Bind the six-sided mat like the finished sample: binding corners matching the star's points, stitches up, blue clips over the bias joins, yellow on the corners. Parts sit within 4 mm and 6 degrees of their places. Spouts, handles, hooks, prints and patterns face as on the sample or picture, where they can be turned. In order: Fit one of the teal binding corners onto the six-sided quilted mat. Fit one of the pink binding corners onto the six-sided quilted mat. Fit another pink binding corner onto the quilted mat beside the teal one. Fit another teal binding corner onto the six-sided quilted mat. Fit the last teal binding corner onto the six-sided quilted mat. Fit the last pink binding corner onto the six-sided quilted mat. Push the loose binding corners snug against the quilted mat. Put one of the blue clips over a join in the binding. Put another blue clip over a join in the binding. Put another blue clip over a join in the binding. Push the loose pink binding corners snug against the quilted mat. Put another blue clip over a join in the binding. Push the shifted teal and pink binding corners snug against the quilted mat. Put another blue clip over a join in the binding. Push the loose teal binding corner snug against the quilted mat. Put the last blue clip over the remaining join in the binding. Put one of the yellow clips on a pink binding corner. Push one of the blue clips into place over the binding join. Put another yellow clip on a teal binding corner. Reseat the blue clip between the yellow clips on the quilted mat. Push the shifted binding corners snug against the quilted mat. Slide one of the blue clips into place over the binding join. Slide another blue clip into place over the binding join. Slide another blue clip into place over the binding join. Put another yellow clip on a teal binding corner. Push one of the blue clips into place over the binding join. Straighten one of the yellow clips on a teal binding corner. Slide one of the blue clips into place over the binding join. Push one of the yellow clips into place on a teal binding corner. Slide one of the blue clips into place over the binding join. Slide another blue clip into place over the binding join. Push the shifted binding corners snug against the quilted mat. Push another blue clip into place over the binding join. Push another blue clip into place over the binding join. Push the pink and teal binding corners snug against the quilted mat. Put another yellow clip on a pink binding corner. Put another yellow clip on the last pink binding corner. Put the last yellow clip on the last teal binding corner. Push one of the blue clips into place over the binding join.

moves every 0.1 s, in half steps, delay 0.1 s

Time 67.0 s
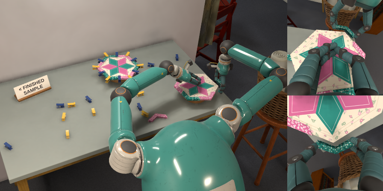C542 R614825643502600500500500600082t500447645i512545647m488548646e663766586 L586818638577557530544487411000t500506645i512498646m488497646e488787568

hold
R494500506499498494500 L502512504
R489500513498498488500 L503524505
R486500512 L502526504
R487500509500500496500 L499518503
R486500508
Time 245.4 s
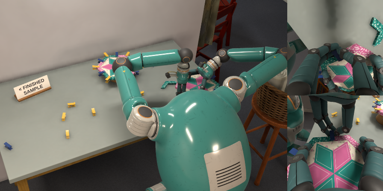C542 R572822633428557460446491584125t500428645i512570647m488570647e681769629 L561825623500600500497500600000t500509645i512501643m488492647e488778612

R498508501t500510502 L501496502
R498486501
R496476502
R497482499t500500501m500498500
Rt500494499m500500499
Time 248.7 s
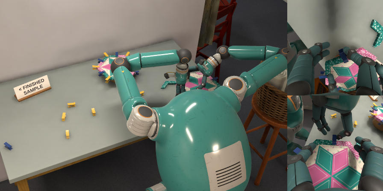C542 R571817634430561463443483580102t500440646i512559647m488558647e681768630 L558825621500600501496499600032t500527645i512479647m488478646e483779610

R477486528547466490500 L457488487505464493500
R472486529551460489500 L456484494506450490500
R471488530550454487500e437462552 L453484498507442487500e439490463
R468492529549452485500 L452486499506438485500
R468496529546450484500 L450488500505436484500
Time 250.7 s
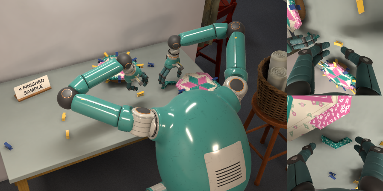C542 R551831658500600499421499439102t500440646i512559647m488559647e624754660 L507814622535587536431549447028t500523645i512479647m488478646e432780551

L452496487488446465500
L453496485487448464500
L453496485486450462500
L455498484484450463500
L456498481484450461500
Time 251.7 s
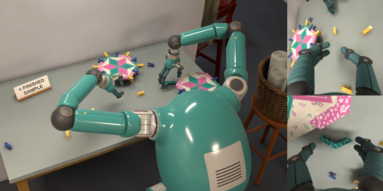C542 R551831657500600499421499439102t500440646i512559647m488559647e624754660 L485813611550569553540536415028t500523645i512479647m488478646e440759506

L484502454478458455500e540468444
L487504455478460455500e533488443
L492504459480466459500e526502452
L495506466484474466500e519508460
L497504477489482476500e513510473
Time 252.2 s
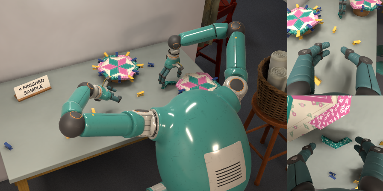C542 R551831657500600499421499439102t500440646i512559647m488559647e624754660 L482813599555559559574497433028t500523645i512479647m488478646e449756493

L497502486492490486500e508506485
L499502494496496493500
hold
hold
hold
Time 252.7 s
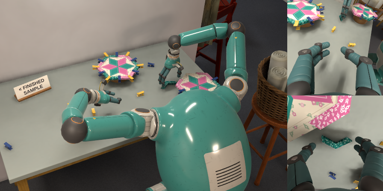C542 R551831657500600499421499439102t500440646i512559647m488559647e624754660 L481814597557557560578487438028t500523645i512479647m488478646e450757490

hold
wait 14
R498506501500506500500 Lt500496500i500505500m500504500
R496514502501512502500
R498530501501512502500 Lt500496500i500505500m500504500
R500542500500508500500e491510505 Lt500496500i500505500m500505500
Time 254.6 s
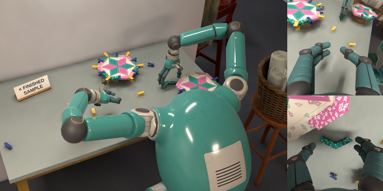C542 R550833658499600500418499443102t500440646i512559647m488559647e623755661 L481814597557557560578487438021t500520645i512482647m488481646e450757491

R500538500 Lt500496500i500505500
R498526501 Lt500496500i500505500m500505500
R500512500 Lt500496500i500505500m500505500
Lt500496500i500505500m500505500
Rm500501500 Lt500496500i500505500m500505500
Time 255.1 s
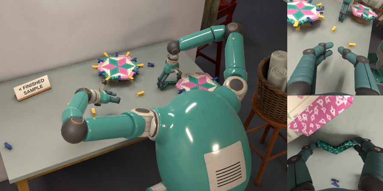C542 R550839658499600500416499445102t500439645i512559647m488558647e622757661 L482813597557557560578487438009t500514645i512489647m488487646e450757490

Lt500496500i500505500m500505500
Lt500496500i500505500m500505500
Rt500506500i500496500m500496500 Lt500496500m500505500
Rt500513500i500489500m500489500 Lt500496500m500504500
Rm500488500 Lt500499500m500501500
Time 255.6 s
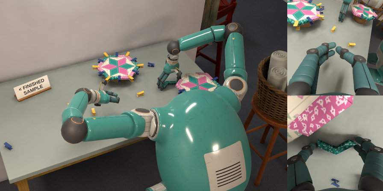C542 R550839658499600500416499445101t500440645i512558647m488558647e622757661 L481814597557557560578487438000t500509645i512495647m488494647e450757490

Rt500507501i500499500m500499500 Lt500493497i500507497m500506497
Ri500498501m500498501 Lt500484491i500514493m500513493
Rt500506501i500496501m500496501 Lt500476485i500520489m500520489
Rt500508501i500493501m500493501 Lt500479487i500517490m500516491
Ri500493500m500493500 Lt500487493i500511494m500510495
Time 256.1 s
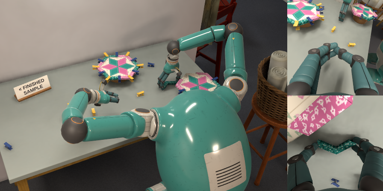C542 R550839658499600500416499445088t500447646i512552647m488552647e622756661 L482814597557557560578487438000t500503643i512500645m488499644e450757490

Rt500509500i500493500m500493500 Lt500494497i500505497m500504498
Rt500509500i500493500m500493500 Lt500501500i500501500m500499500
Rt500510500m500493500 Lt500503501i500498501m500497501
Ri500493500
Lt500502500
Lt500501500
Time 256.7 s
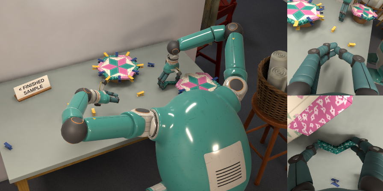C542 R550839658499600500416499445083t500449646i512550647m488549647e622756661 L481814597557557560578487438000t500506644i512497646m488496645e450757490

Rt500510500i500493500m500492500
R503504501
R503488501 Lm500500501
R501466502
R498436501 Lm500501500
R500420500e512466484
R500412500e513462482
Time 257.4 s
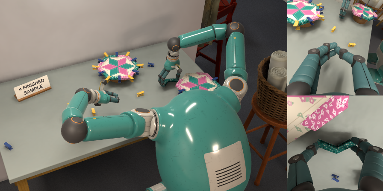C542 R550830658499600500416499445082t500450646i512549647m488549647e624752659 L481814597557557560578487438000t500506644i512497646m488496646e450757490

R500420500e509468484 Li500501500
R500442500 Lt500499501m500501500
R500466500
R500486500
Li500501499
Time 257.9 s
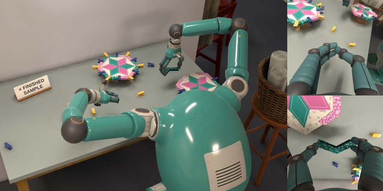C542 R550814658499600500416499445082t500450646i512549647m488549647e625747657 L481814597557557560578487438000t500506645i512498646m488496646e450757490

Lt500499499
Lm500502499
R500500500
Lt500499500 B498500500
B487500500
B472500500
B460500499
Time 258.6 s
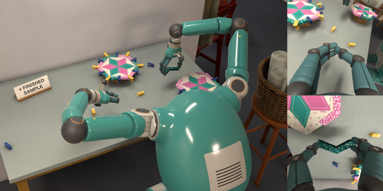C542 R551815656499600499416499445082t500450646i512549647m488549647e628747652 L482814595557557560578487438000t500506644i512497646m488497646e452757486

B457500499
B464499500
B479499500
hold
hold
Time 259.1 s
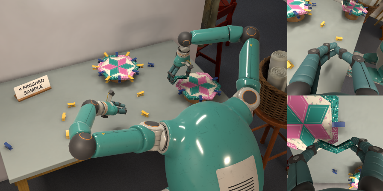C542 R560814639499600500416499445082t500450646i512549647m488549647e635747638 L491813578556557560578488438000t500506645i512497646m488497646e459757472

hold
hold
hold
hold
hold
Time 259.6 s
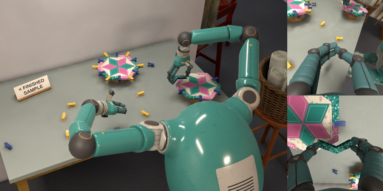C542 R560814640499600500416499445082t500450646i512549647m488549647e635747639 L491813579557557560578487438000t500506645i512497646m488497646e459757473

hold
hold
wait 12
L504494512
L511490528e479514520
L521486555e461522546
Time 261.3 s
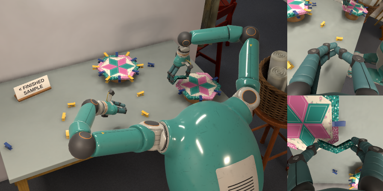C542 R560814640499600500416499445082t500450646i512549647m488549647e635747639 L491813580557557560578487438000t500506645i512497646m488497646e458757474

L533482578
L552482597498500501500
R499500503 L571486602
R500500513 L589488593
R504502528 L601490577e465554637
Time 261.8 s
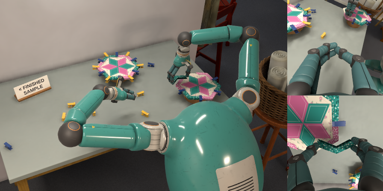C542 R559814640499600500416499445082t500450646i512549647m488549647e635747639 L505809603557558559577487438000t500506645i512497646m488497646e442770504

R508504557 L612492564502500499500
R513506586501502502500 L620496558
R516508610503502501500e502516508 L621502551
R517508623503502501500e492520511 L624504544
R516510626504502503500e486522512 L625504542500498500500
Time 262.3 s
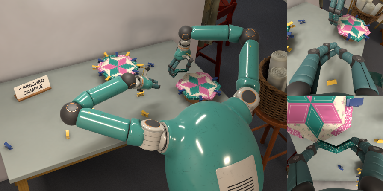C542 R562815658499600500416499446082t500450646i512549647m488549647e636751641 L533808618557557559577488438000t500506645i512497646m488497646e441778535

R519514619505504502500 L625508542
R521514593507504501500 L624512544
R521518559505504502500 L621514548e594522620
R519520506506504503500 L619518552500500500500e602516604
R518520461506504503500 L613522553e601518586
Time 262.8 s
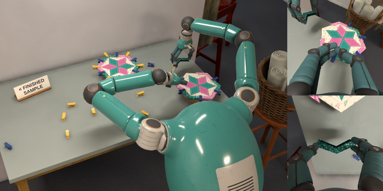C542 R568819685497600503414500449082t500450646i512549647m488549647e634757643 L569810631557557559578487438000t500506645i512497646m488497646e467785578

R513518427505504502500 L595524544e590520565
R508518414505504502500 L571524534e568520543
R504516427503502501500 L538526520
R500514454 L514526509
R499512478 L501518502
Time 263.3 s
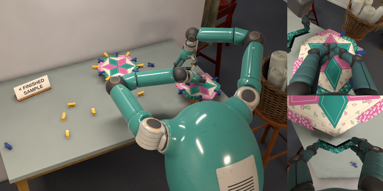C542 R570823669496600508413500452082t500450646i512549647m488549647e643755641 L588816640556557559578487438000t500506645i512497646m488497646e482789588

hold
L500500500
hold
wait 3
L498498501
hold
